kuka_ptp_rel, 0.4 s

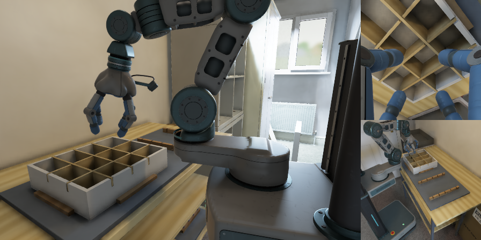R joints 5 -15 -34 139 3 60 -67, 460 13 1046, 25 1 -97, 27 96 8, 71, tips 0 -45 157, 45 0 157, 0 45 158, -45 0 157. Torso joints 591. Base. Camera 128 502 1189, 24 -94 -23, -97 -25 -1

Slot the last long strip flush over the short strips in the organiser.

PTP_REL {A1 -0.12, A2 -0.04, A3 -0.27, A4 -0.21, A5 0.13, A6 0.46, A7 0.02}
GRIP(70.9)
